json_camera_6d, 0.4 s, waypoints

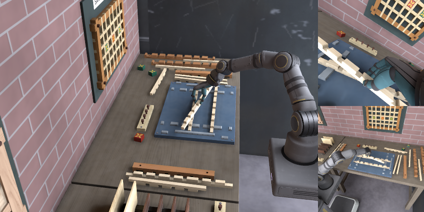R 196 -22 1879, -7 94 33, -92 -19 34, 12, tips 13 27 105, 18 51 105, 3 51 106. Base. Camera 1072, -2 -84 -54
{"arm": {"position": [0.196, -0.022, 1.879], "rotation": [-0.384, 0.277, -0.881, -0.921, -0.191, 0.341], "gripper": 0.012, "thumb": [0.013, 0.027, 0.105], "index": [0.018, 0.051, 0.105], "middle": [0.003, 0.051, 0.106]}, "base": [0.000, 0.000, 0.000]}

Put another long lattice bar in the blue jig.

{"arm": {"position": [0.233, -0.035, 1.930], "rotation": [-0.188, 0.303, -0.934, -0.982, -0.084, 0.171], "gripper": 0.000, "thumb": [0.013, 0.030, 0.104], "index": [0.018, 0.050, 0.105], "middle": [0.003, 0.049, 0.105]}, "base": [0.000, 0.000, 0.000]}
